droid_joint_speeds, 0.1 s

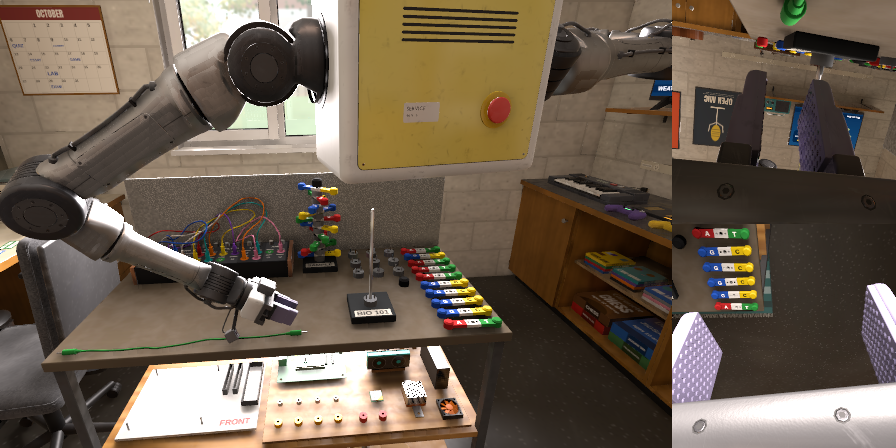R joints 124 84 -112 125 99 -98 40, 366 -420 471, 0 0 -100, 0 -100 0, 94. L joints 11 65 -80 109 131 -27 56, 156 210 62, -13 -86 -50, 99 -15 0, 24. Torso joints 510. Camera -514 268 528, 91 -23 -36, -25 -97 -1

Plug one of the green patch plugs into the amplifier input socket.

[-0.01, -0.01, 0.00, 0.01, 0.00, 0.02, 0.01, 0.00, -0.18, -0.20, 0.16, -0.38, 0.16, -0.15, -0.26, 0.74, 0.001]
